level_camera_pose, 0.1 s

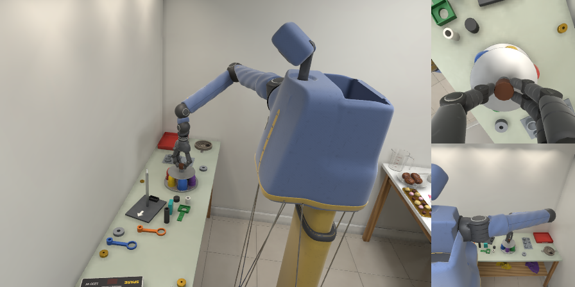R -127 1062 1746, 0 100 0, -78 0 62, 27, tips 0 -26 176, 15 23 177, -15 26 177. Base. Camera 1979, 4 46 89, 100 -8 0
R468765686500600500422500562027t500500500i500500500m500500500 B500500500

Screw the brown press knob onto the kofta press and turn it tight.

R469765687500600500416500554027t500499500i500501500m500501500
